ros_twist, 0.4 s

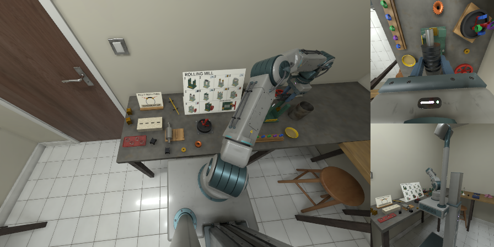R 478 -506 1016, 0 0 -100, 100 2 0, 42. Base. Camera -7 144 1565, 53 -4 -85, -8 -100 0

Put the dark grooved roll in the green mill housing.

twist: {linear: {x: 0.021, y: -0.004, z: -0.040}, angular: {x: -0.02, y: 0.00, z: -0.04}}
gripper: {position: 0.032}
cmd_vel: {linear: {x: 0.000, y: 0.000}, angular: {z: 0.000}}
